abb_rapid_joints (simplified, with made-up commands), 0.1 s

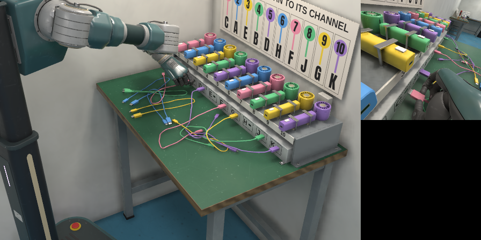R joints 69 11 -104 62 -134 98 -8, 621 -113 29, 39 -14 -91, -21 -97 6, 4, tips 19 33 106, 18 59 108, 7 46 62, -10 43 55, -22 43 50. Torso joints 757. Base. Camera -606 -1108 892, 64 54 -55, 64 -76 0
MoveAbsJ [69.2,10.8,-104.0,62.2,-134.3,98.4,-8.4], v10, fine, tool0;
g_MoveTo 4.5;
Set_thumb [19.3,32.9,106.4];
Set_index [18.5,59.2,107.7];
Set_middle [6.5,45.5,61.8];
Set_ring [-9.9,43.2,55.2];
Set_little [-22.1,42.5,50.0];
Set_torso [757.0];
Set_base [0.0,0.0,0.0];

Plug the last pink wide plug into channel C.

MoveAbsJ [69.3,10.5,-104.0,61.3,-134.2,98.0,-9.0], v40, fine, tool0;
g_MoveTo 0.0;
Set_thumb [20.7,41.2,102.3];
Set_index [20.2,50.4,102.8];
Set_middle [6.6,45.2,61.9];
Set_ring [-10.0,43.2,55.1];
Set_little [-21.6,42.1,50.5];
Set_base [-0.2,0.0,0.0];
